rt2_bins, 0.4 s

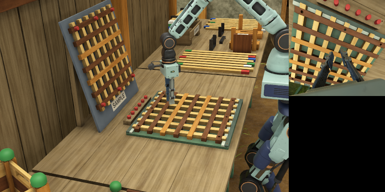R 506 179 94, -1 0 -100, 59 -81 0, 28. Base. Camera 7 1740 873, 34 -84 -42, -94 -35 -6

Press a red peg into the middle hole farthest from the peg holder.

0 178 121 128 128 128 69 203 128 128 128
